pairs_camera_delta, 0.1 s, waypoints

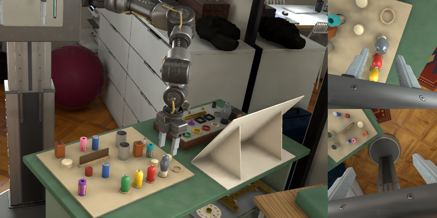R -433 -272 1320, -12 88 46, -93 6 -36, 110. L 13 133 1493, -12 88 47, 64 43 -64, 52. Base. Camera 925, 12 -88 -46

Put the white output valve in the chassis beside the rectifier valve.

R: position x=+0 y=-1 z=+1 | L: position x=+0 y=+6 z=+4 rotation rx=-0.5 ry=-0.6 rz=-0.2 | base forward=+0 left=+0 turn_left=+0.0
